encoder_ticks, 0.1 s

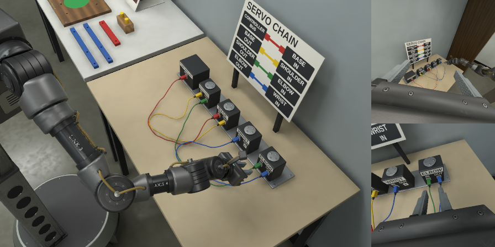R joints -12 52 18 76 -31 -16 -124, 476 -723 121, 74 -22 -64, -29 -96 0, 26. L joints 109 44 -60 143 -51 -9 -43, 400 38 653, 41 -87 -29, -91 -41 -5, 110. Torso joints 896. Camera -145 -1010 1199, 46 42 -78, 68 -73 0
1916,2644,2249,2909,1699,1870,632,26,3294,2548,1368,3670,1467,1942,1561,110,896

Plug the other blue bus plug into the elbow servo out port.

1814,2626,2330,3039,1686,1823,674,26,3293,2547,1367,3671,1466,1940,1562,110,897
